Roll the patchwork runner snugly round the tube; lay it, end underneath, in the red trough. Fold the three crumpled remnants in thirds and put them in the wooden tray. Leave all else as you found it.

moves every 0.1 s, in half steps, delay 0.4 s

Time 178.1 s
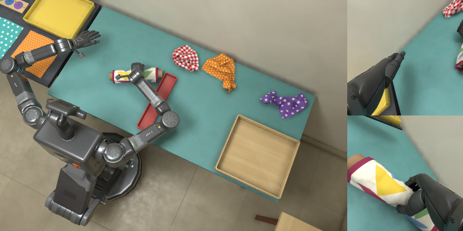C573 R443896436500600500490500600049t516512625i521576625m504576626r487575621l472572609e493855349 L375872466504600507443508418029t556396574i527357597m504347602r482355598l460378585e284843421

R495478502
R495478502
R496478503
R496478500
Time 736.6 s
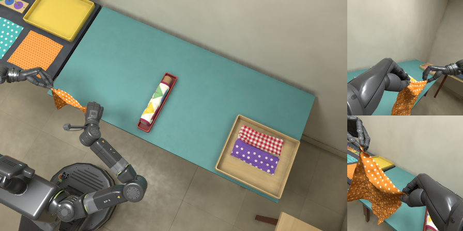C573 R396830359471589535522470593000t514539625i520551626m504549625r488547621l473549609e456820264 L353809381571553453432532434000t513460625i521451625m503452626r487453622l472451609e239831361

R501470485498512478500 L489516487502486496500
R501470485500512479500 L489516487502488496500
R501472485501510482500 L491514486502490496500
R503476486500508484500 L493512487499490497500
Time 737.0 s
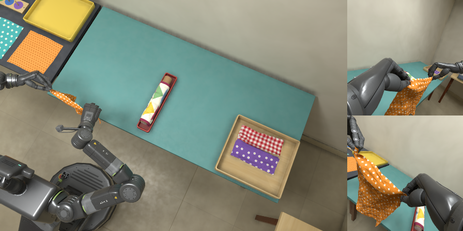C573 R398825356487592537524467591000t514539625i520551626m504549625r488547621l473549609e454813264 L350812379575552460438534429000t513460625i521451625m503452626r487453622l472451609e233831357

R504482488500506487500 L494508490501492498500
R502486492498506490500 L495506493
L498502495500498500500
hold
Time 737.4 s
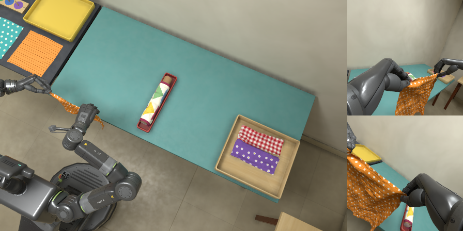C573 R398819353503593537526464589000t514539625i520551626m504549625r488547621l473549609e450806266 L348815377580550467446537424000t513460625i521451625m503452626r487453622l472451609e228832354

R502498496501500498500
hold
hold
R499498497
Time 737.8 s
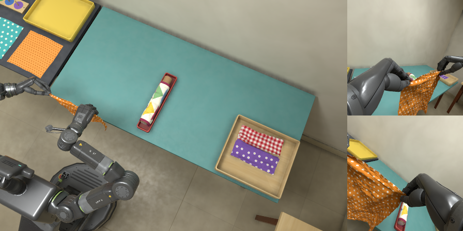C573 R399817352511593536527463589000t514539625i520551626m504549625r488547621l473549609e448803267 L347817376582549470449537422000t513460625i521451625m503452626r487453622l472451609e225832352

hold
L502498496
R502500496
hold
